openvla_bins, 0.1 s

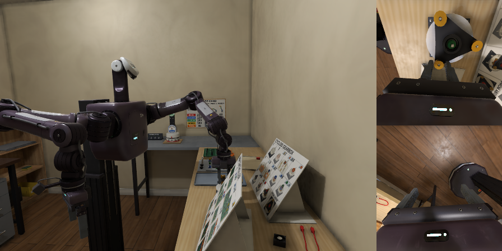R -343 308 698, 3 99 16, -65 -10 75, 110. L 174 272 1095, 3 99 15, 99 -1 -17, 31. Base. Camera 545, -3 -99 -15

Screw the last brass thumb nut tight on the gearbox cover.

128 128 128 128 128 128 255 128 128 128 127 88 122 72 128 128 128
